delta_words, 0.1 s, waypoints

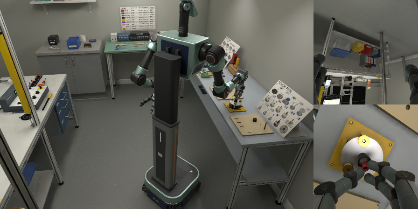R 693 995 1675, 7 99 14, 78 -15 60, 1, tips 0 -11 145, 12 11 147, -12 4 146. L -102 1083 1634, -59 65 -48, 63 0 -78, 126, tips 0 75 145, 12 -74 147, -12 -74 147. Base. Camera 1964, 0 54 84, 100 1 0

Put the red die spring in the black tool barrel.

R down 2 away 1 tipnear 2 ccw 1 tipleft 1 close 1t500504499i500494498m500500500 L right 0 tipaway 0 B501500500
